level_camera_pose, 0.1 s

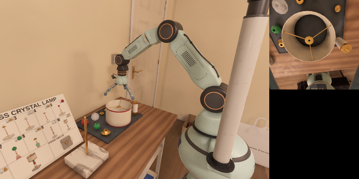R -67 409 946, 0 100 0, 95 0 32, 142, tips 0 -108 127, 96 55 129, -96 55 129. Base. Camera 612, 2 35 93, 100 -7 0
R483602486500600500595500532142t500500500i500500500m500500500 B500500500

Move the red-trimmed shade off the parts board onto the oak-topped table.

R482604485500600500595500532142t500499499
